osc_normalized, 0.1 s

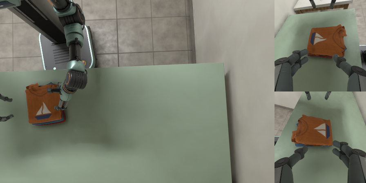R 464 -126 163, 20 63 -76, 97 -1 24, 65, tips 0 -42 145, 12 41 147, -12 40 146. L 465 115 164, 19 -62 -76, -97 0 -24, 65, tips 0 41 145, 12 -40 147, -12 -40 147. Base. Camera 567 480 1215, -6 2 -100, 19 98 1

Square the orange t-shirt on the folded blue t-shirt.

[-0.081, -0.014, 0.002, -0.012, -0.048, -0.001, -0.08, 0.000, 0.000, 0.000, 0.000, 0.006, 0.000, 0.000, 0.000, 0.000, -0.082, 0.017, 0.005, 0.006, -0.041, 0.001, -0.08, 0.000, 0.006, 0.000, 0.000, 0.000, 0.000, 0.000, 0.000, 0.000, 0.000, 0.000, 0.000]
